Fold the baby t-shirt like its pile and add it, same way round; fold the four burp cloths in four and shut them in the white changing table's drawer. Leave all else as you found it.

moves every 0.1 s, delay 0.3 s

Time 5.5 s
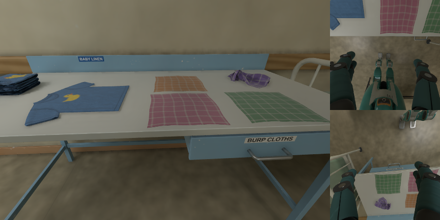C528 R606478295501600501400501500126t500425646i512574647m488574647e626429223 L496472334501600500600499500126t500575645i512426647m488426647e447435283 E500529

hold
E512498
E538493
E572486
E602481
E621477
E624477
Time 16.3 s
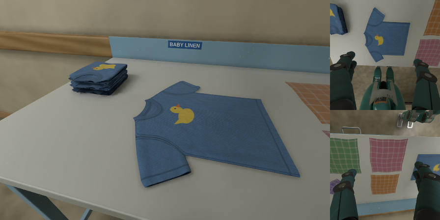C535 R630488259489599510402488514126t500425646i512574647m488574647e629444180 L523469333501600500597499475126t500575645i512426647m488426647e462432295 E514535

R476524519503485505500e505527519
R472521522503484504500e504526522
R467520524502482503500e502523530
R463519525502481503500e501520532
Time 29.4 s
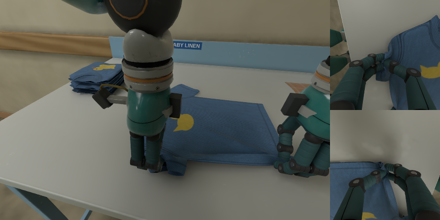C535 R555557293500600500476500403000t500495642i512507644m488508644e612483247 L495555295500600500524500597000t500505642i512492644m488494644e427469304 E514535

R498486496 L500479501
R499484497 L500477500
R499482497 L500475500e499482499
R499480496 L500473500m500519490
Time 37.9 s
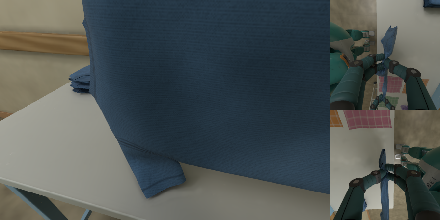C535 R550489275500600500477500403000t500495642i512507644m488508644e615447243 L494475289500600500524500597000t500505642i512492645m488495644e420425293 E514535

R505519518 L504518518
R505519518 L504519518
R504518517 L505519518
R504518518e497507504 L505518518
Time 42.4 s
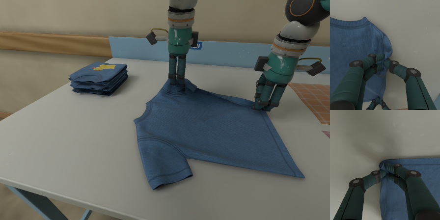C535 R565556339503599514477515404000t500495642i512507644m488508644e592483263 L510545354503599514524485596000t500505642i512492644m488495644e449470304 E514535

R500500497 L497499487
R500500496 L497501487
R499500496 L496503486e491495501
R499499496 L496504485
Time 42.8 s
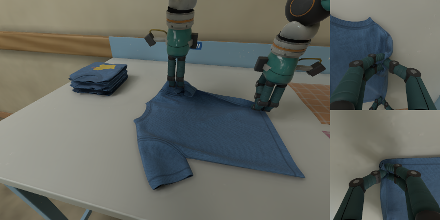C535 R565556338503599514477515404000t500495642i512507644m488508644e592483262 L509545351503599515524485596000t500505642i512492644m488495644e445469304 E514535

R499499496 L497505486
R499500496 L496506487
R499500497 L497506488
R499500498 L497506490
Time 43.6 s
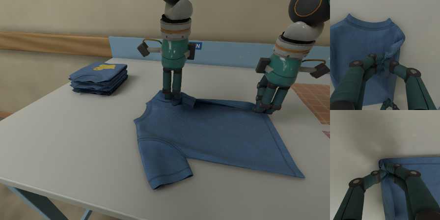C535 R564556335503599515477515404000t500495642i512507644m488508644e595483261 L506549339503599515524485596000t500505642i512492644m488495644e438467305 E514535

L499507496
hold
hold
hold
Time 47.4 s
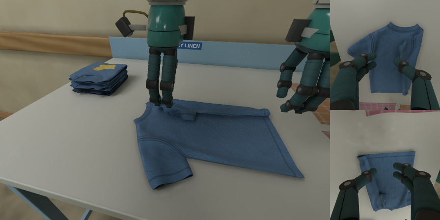C535 R560536314500600500477500403036t500473646i512526647m488526647e606472255 L501536318500600500524500597038t500528646i512473647m488473647e430459304 E514535

R494511471i500495500m500494500 L496509466t500494500m500506500e496498500
R493513467t500504499i500497499m500497499 L496511461t500496499i500503499m500503499
R493513469t500511496i500491497m500492497 L496512464t500490497i500508498m500508498
R494513473t500503499i500498499m500497499 L496512468t500499500i500501500m500501500
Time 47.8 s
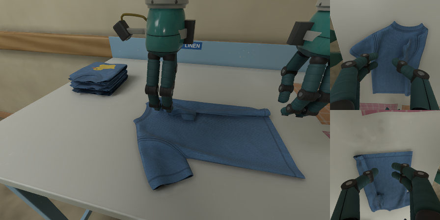C535 R559537309500600500477500403028t500477646i512522647m488522647e607473253 L500537313500600500524500597029t500523646i512477647m488477647e429459304 E514535

R495513477t500506498i500496499m500495499 L497513473t500502501
R496513483t500495502i500503502m500503502 L498513479
R497513488 L498513485
R498513492m500503501 L499513490
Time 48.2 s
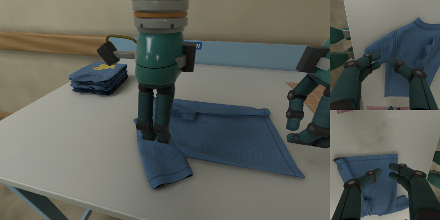C535 R556543297500600501477501403015t500484644i512517645m488516645e612476248 L499542298500600501524499597019t500518645i512482646m488482646e428460304 E514535

R499513495i500501500 L499513493
R499513497 L500513495
R500512498 L500513497
R500513499 L500514498
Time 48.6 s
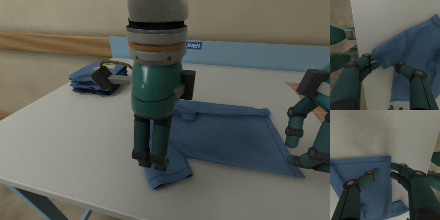C535 R555549292500600501477501403021t500480645i512519647m488518647e614479246 L498548292500600500524500597024t500521646i512480647m488480647e429463305 E514535

R500513499 L499514498
R500508499 L499508499
L500502500
hold
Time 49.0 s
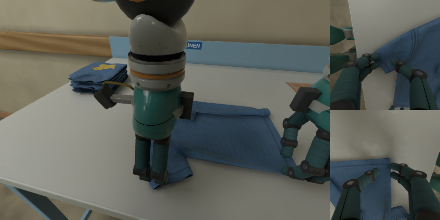C535 R555554291500600500477500403022t500480645i512519646m488519647e613482246 L498554290500600500524500597024t500521646i512480647m488480647e430468305 E514535

hold
R500502500 L500503500
R500505500 L500506500
R500506499 L500507500
R500505499m500499500 L500506500t500499500i500501500m500501500
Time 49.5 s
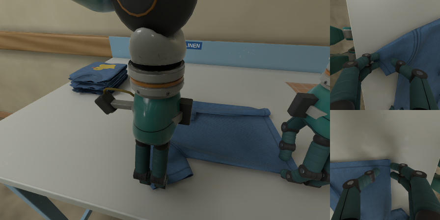C535 R555556291500600500477501403022t500480645i512519646m488519647e613483245 L498555290500600500524500597024t500521646i512480647m488480647e430469305 E514535

R500503500t500505499i500496499m500496499 L500504501t500495498i500503499m500503499
R500503501t500510497i500493498m500492498 L500502502t500492497i500506498m500506498
Rt500515494i500489496m500489496 L501501502t500487495i500509497m500510497e502497500
R500502501t500513495i500489497m500489496 L501501502t500487495i500510497m500510497
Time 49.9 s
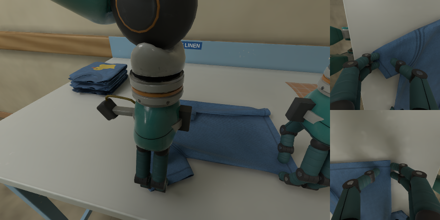C535 R555557291500600501477501403021t500480645i512519646m488518647e613484245 L498558290500600500524500597023t500520646i512480646m488481646e431471304 E514535

R500500502 L501500503i500508498m500508498
R500500502t500505499i500495499m500495499 Lt500493498i500507498m500506498
Rt500505499i500495499m500495499 L500499502i500505499m500505499
R501500502t500506498m500494498 L500500502t500495499i500505499m500505499
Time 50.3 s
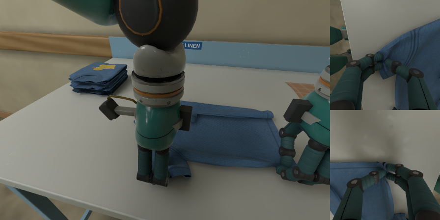C535 R555558292500600501477501403000t500494640i512508643m488508643e612484245 L498559291500600500524500597000t500507640i512490643m488490643e431470304 E514535

R501500502t500507498i500494498m500493498 L501500502m500506499
R500500502 Lt500494498i500506498
Rt500507497i500493498m500492498 L500500501t500493498i500507498m500507498
Rt500508496 Lt500493497
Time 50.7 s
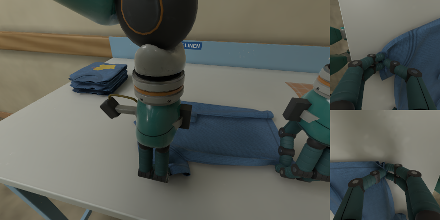C535 R555558292500600500477500403000t500494641i512507644m488507644e612484246 L498559292500600500524500597000t500505641i512492644m488492644e431470304 E514535

Ri500492497m500491497 Lt500492497i500508497m500508497
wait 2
R501498501t500509496 L500493501t500492496i500509497m500509497
R501496502 L501487502
R501494502 L501484504t500491496m500509496
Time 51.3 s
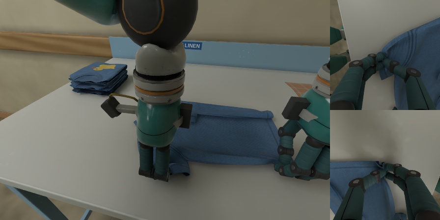C535 R555558293500600500477501403000t500494642i512507645m488507645e612484246 L498558292500600500524500597000t500505642i512492645m488492645e431470304 E514535

R500494502i500492497m500491496 L501485505m500509496
R500494503 L502484507i500509496
R501495503 L502485508
R501495504 L502485510
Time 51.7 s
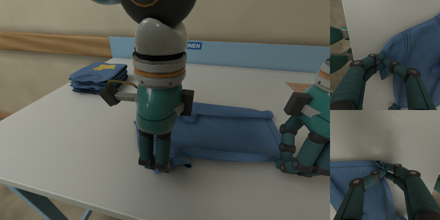C535 R556556293500600500477500403000t500495642i512507645m488507645e612483246 L498553294500600500524500597000t500505643i512493645m488493645e430468304 E514535

R501496505 L503485512
R501496505 L503487513
R501496505 L503489513
R501497505 L504491514
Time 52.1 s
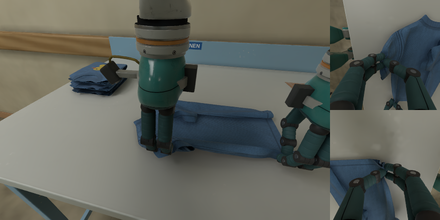C535 R556554295500600501477501403000t500494643i512507645m488507645e612482247 L499546297500600500524500597000t500505643i512492645m488493645e430464304 E514535

R502497506 L504492514
R502497507 L504494515
R502497507 L504495516
R501498507 L504496516
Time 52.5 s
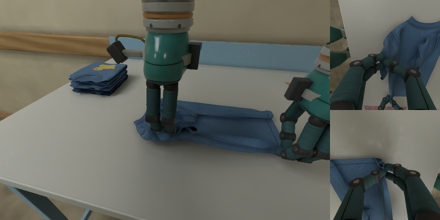C535 R556552297500600500477500403000t500494643i512507645m488507645e612481247 L501542303500600500524500597000t500505643i512492645m488493645e430461304 E514535

R501499507 L504496516
R501499504 L502498510
hold
R500500500
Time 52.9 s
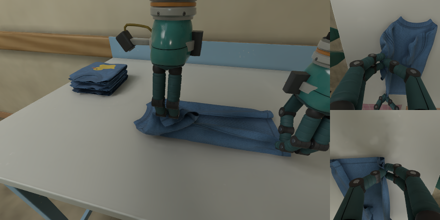C535 R557551300500600500477500403000t500494643i512507645m488507645e611481248 L503539310500600500524500597000t500505643i512492645m488493645e431460305 E514535

hold
hold
L501501501
R501501502 L502502507
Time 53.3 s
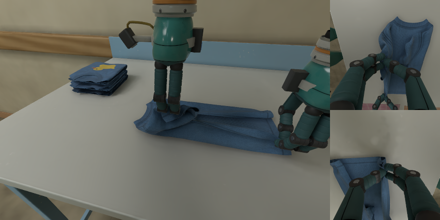C535 R557551301500600500477500403000t500494643i512507645m488507645e610480249 L503539312500600500524500597000t500505643i512492645m488493645e432460305 E514535

R501502505 L503504514
R501502506 L504506516
R502502506 L504506515
R502502505 L504506514
R501502504 L503507512
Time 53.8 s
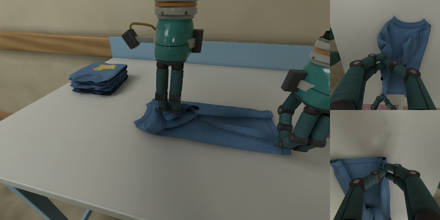C535 R558552302500600500477500403000t500494643i512507645m488507645e610481249 L504540315500600500524500597000t500505643i512492645m488493645e433461305 E514535

R501502504 L503508511
R501502503 L502508510
R501503503 L502509509
R501503503 L502510509
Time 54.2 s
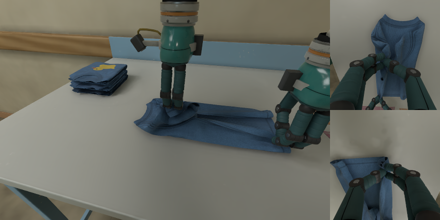C535 R558552304500600500477500403000t500494643i512507645m488507645e609481250 L505543321500600500524500597000t500505643i512492645m488493645e436464305 E514535

R500503502 L502510508
R500503502 L503510508
R500504501 L502511507
R501504501 L501511505
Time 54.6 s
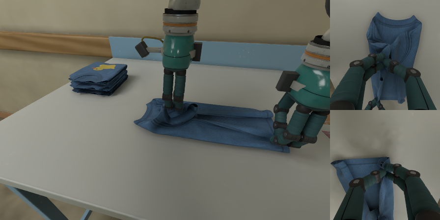C535 R559554305500600500477500403000t500494643i512507645m488507645e608482251 L506547325500600500524500597000t500505643i512492645m488493645e438467305 E514535

L501507502
hold
L500500500
hold
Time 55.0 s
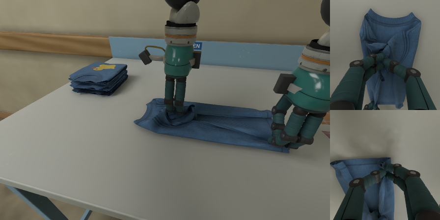C535 R559555306500600500477500403000t500494643i512507645m488507645e608483251 L507552328500600500524500597000t500505643i512492645m488493645e440470305 E514535

L500500501
L501500504
R500501501 L502500508
L502501510
R500501501 L501501510
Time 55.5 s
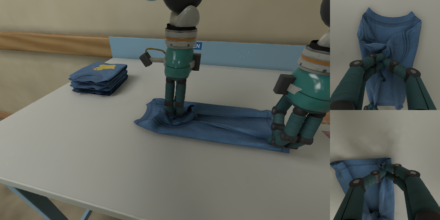C535 R559555306500600500477500403000t500494643i512507645m488507645e608483251 L507552329500600500524500597000t500505643i512492645m488493645e441470305 E514535

R500501502 L501501509
L502501509
R501501502t500505498i500496498m500495498 L502501508t500495498i500506498m500506498
R501501503t500497501i500503500m500502500 L501501506t500504501i500499500m500499500
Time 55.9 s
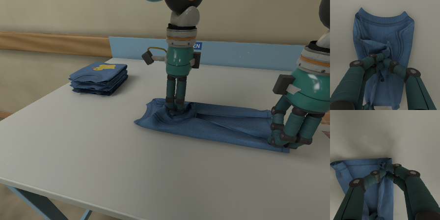C535 R559556307500600500477500403000t500494643i512507645m488507645e607483251 L508552333500600500524500597000t500505643i512492645m488493645e443471304 E514535

R501501504t500489503i500509502m500509502 L501501504t500511503i500492501m500492501
R501500504i500508502 L501501504i500493501m500493501
R500500504t500488502i500509501m500510501 L501500505t500511502i500490501m500490501
R500500504t500495500i500504500m500506500e498497503 L501500504t500505500i500495500m500495500
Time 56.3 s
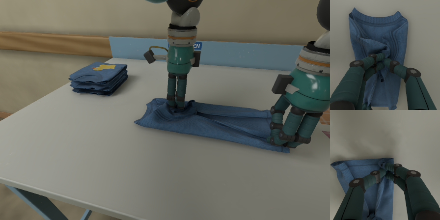C535 R559556308500600500477500403000t500493643i512508645m488508645e607483251 L508553336500600500524500597000t500507643i512492645m488492646e445472304 E514535

R501501503t500495500i500506500m500508500 L501501504t500506500i500494500m500494500
R502501503t500497500m500507500 L501501505
R501501504t500495500i500505500m500506500 L502501505t500505500i500495500m500495500
R501500505m500505500 L502501505
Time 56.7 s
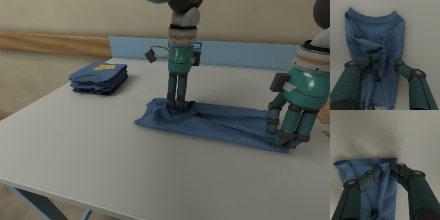C535 R559556309500600500477500403019t500481645i512517646m488518646e606483252 L509553338500600500524500597019t500518645i512483646m488483646e446473304 E514535

R502500508 L502500508
R503500511 L502500511
R503500511m500500501 L503500512
R502500510m500498500 L503500511
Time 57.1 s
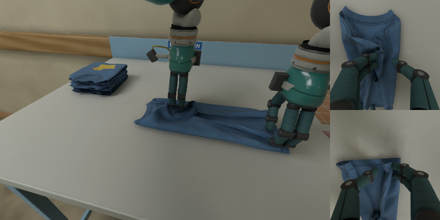C535 R560556311500600500477500403030t500476645i512522646m488524646e605483253 L510553340500600500524500597029t500524645i512478646m488478646e448473304 E514535

R502500508 L503500509
R502499507t500502500i500498500 L503499507
R501496505t500506499i500495499m500496499 L502496507
R500492504t500507498i500494499m500495499 L501491507
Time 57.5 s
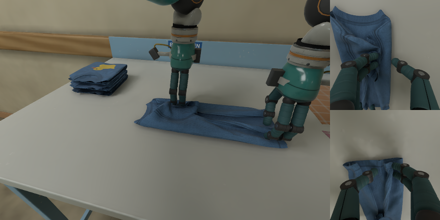C535 R561556316500600500477500403031t500476645i512523646m488525647e603483255 L511553345500600500524500597030t500524645i512477646m488477646e452474303 E514535

R500487502t500505499 L501486505
R501482501t500495501i500504501m500502501 L500483503
R499480500m500503501 L498482502
R497480499t500495501 L496481501
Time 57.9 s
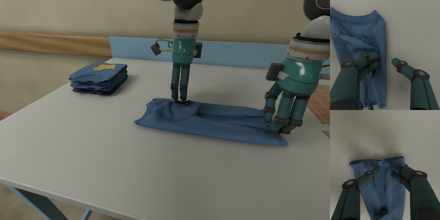C535 R561554318500600500477500403021t500481644i512518646m488521646e602482256 L511551348500600500524500597030t500524645i512477646m488477646e455474302 E514535

R495479498 L493479501
R493476496 L490478500
R491473494 L488476500
R491474494 L487476500
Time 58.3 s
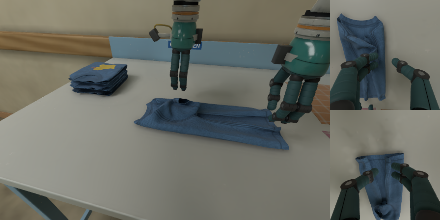C535 R561545318500600500477500403029t500476645i512522647m488522646e603478256 L510542349500600501524499597030t500524645i512477646m488477646e453470303 E514535

R495484496 L491485499
R498495499
hold
hold
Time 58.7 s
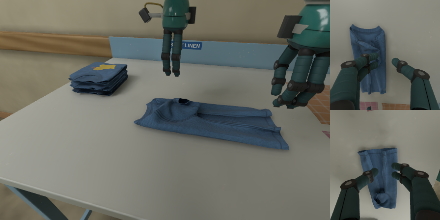C535 R557534315500600501477501403029t500476645i512523647m488523647e604473256 L505532349500600501524499597030t500524645i512477646m488477646e447463305 E514535

B500500501
B502499510
B506498527
B511497544
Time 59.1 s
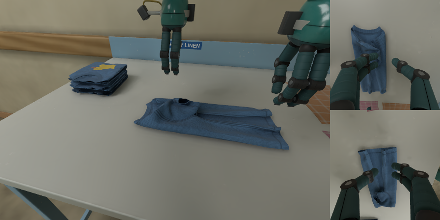C535 R557534315500600500477500403029t500476645i512523647m488523647e604472257 L505532348500600500524500597030t500524645i512477646m488477646e446463305 E514535

L500501502 B514496556
B515496560
B513497555
B510497544
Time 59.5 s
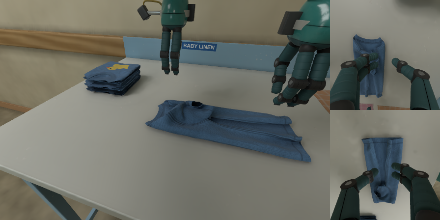C535 R557534315500600500477500403029t500476645i512523647m488523647e604472254 L505532348500600501524499597030t500524645i512477646m488477646e447463305 E514535

B507498528
hold
hold
hold
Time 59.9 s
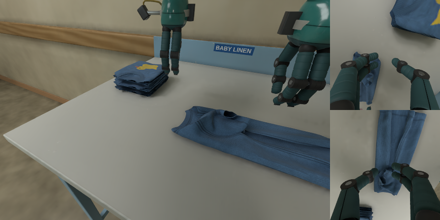C535 R557534315500600500477500403029t500476645i512523647m488523647e604472255 L505532348500600500524500597030t500524645i512477646m488477646e447463305 E514535

hold
hold
hold
hold
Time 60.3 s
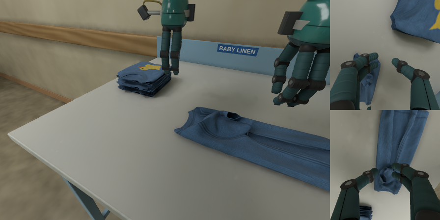C535 R557534315500600500477500403029t500476645i512523647m488523647e604472257 L505532348500600500524499597030t500524645i512477646m488477646e446463305 E514535

hold
R500500500
R501500501501500500500
R502501504503501500500
R503501508505503500500
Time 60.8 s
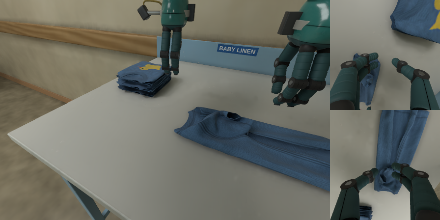C535 R557534315500600500477500403029t500476645i512523647m488523647e604472257 L505532348500600500524500597030t500524645i512477646m488477646e446463305 E514535

R505501511507504500500
R506501514510505500500
R508501518513506500500e507497494
R509499521515507501500e508495493
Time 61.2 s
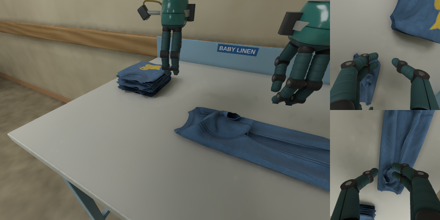C535 R558534318500600506474506404029t500476645i512523647m488523647e604472256 L505532348500600500524500597030t500524645i512477646m488477646e446463305 E514535

R509496523517506502500e509497492
R510495524519506502500e511499491
R509492525520505503500e512498489
R507487525522504505500e512497488
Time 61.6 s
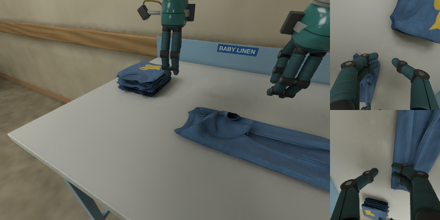C535 R561534327501597525465524409029t500476645i512523647m488523647e607472254 L505532348500600500524499597030t500524645i512477646m488477646e446463304 E514535

R505482524523502507500e513496486
R502481520523500508500e513497485
R498477517523498509500e513497485
R492472513523494511500e512496484
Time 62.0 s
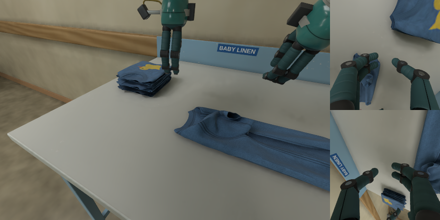C535 R565529338498584554457548424029t500476645i512523647m488523647e612471249 L505532349500600501524499597030t500524645i512477646m488477646e446462305 E514535

R487470509522491511500e512497484
R484466503521488511500e511496484
R480467496519484511500e511497485
R477465490517481510500e510496485
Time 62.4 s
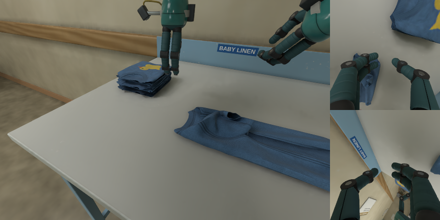C535 R563517346484560579452565441029t500476645i512523647m488523647e617469243 L505532348500600500524500597030t500524645i512477646m488477646e446463304 E514535

R475468483515478509500e509497486
R474469478514476507500e507496487
R472476472512473503500
R473480469512471498500
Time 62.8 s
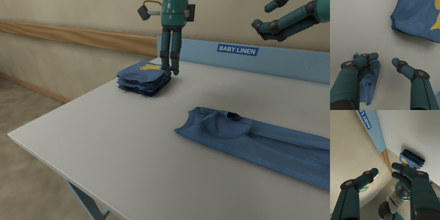C535 R553501344456532584455573448029t500476645i512523647m488523647e622467236 L505532348500600500524500597030t500524645i512477646m488477646e446463305 E514535

R476487468512471493500e502498497
R481495469510472488500e500498500
R488506470507473485500e499498503
R495514471505474482500e498498504
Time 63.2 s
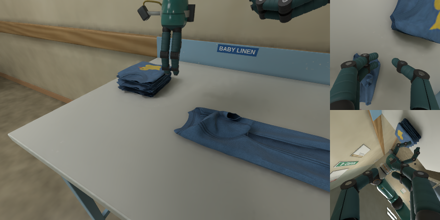C535 R541491331425518564476582449029t500476645i512523647m488523647e624465232 L505532348500600500524500597030t500524645i512477646m488477646e446463304 E514535

R504523474503477479500e498499504
R513525477501480477500e498498503
R521529480498483475500e498498504
R528530483497486474500e498497504
